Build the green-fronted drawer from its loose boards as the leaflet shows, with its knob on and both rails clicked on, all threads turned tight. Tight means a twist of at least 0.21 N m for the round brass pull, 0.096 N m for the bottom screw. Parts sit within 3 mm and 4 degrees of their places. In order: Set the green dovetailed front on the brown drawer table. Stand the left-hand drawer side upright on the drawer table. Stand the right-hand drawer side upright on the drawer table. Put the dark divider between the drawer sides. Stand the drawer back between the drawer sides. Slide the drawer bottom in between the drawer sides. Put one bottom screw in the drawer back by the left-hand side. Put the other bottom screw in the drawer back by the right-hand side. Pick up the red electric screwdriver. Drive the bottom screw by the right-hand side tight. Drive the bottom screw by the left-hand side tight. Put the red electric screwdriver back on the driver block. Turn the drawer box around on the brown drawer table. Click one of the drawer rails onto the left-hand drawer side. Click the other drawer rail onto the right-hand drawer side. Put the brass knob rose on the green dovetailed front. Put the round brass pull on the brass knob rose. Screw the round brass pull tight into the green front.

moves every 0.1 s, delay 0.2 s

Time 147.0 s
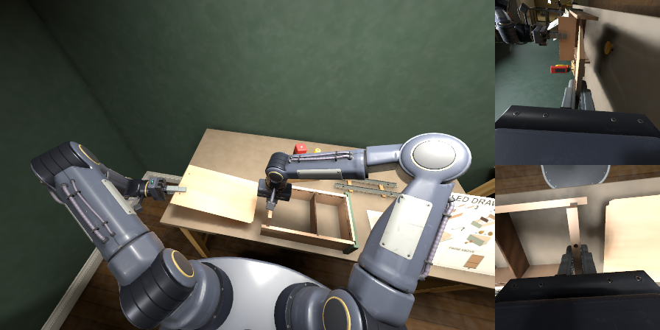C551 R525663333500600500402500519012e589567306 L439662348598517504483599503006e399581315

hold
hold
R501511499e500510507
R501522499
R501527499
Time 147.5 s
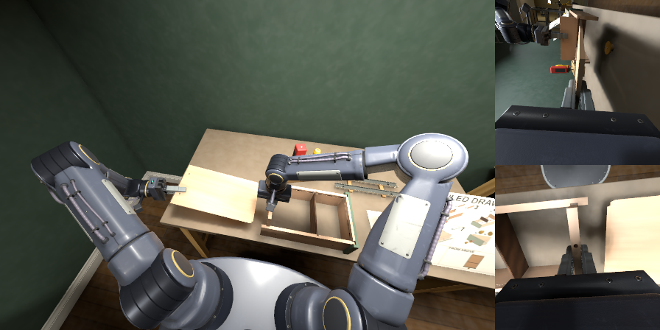C551 R525664333500600500402500519012e589568307 L439662348599517504483599503006e399581315

R501526499
R501527499
R501525499
R501518499e498514508
R501510499
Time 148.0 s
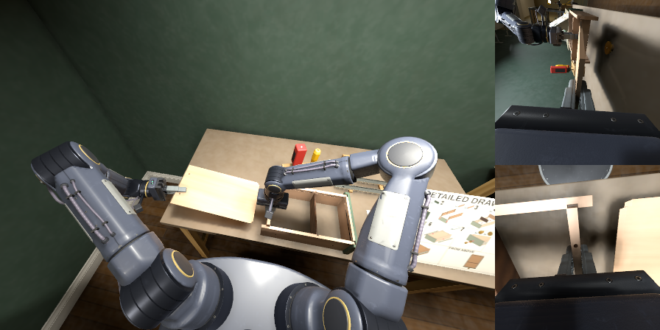C551 R525681332500600500402500519012e586577314 L439662348598517504483599503006e399582315

R501506499
R501505499
hold
hold
R501501499500500500514
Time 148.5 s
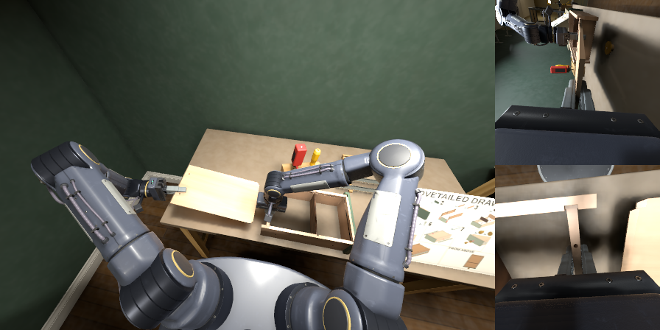C551 R525685333500600500402500519012e586580315 L439662348599517504483599503006e399582315

hold
hold
hold
hold
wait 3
R500489499
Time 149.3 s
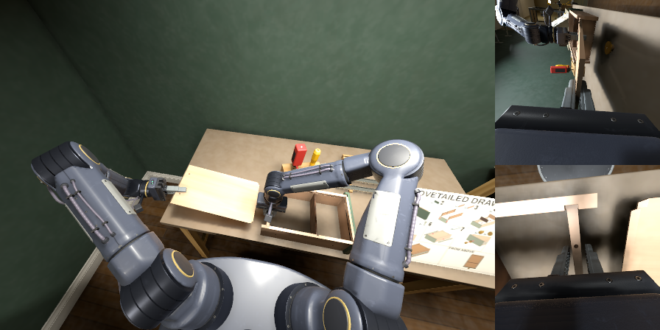C551 R525685333500600500402500519026e586580315 L439662348598517504483599503006e399582315

R500477499500499500514
R501466498500497500500
R502460496500493500500e509480484
R503461492500484500500e511484484
R503467489500476500500e512487485
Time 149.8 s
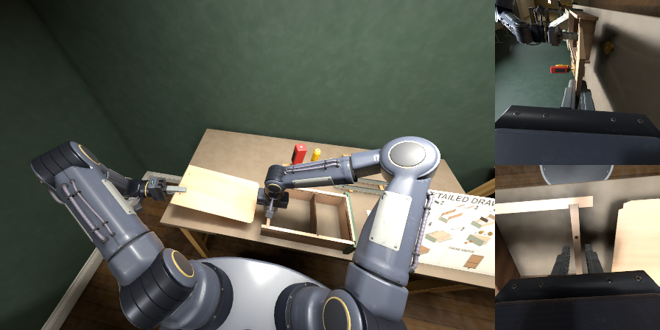C551 R525674332500600500401500516026e587575312 L439662348599517504483599503006e399582315

R504475487500472500500e511491488
R504484487500471500500e511496491
R504490487499472500500e509500494
R504493487499472500500e508502496
R503496487500472500500e507503497
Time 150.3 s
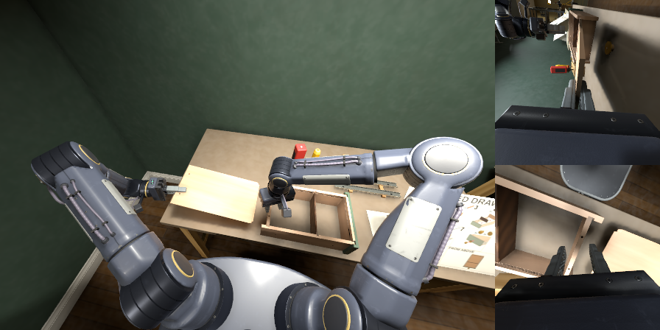C551 R526660327500600500404500470040e593568305 L439662348599517504483599503006e399581315

R503499487500470500500e508503498
R504501487500471500500e507505499
R504503487500472500500e507507500
R504508487500472500500e507510502
R503512487500471500500e506511504
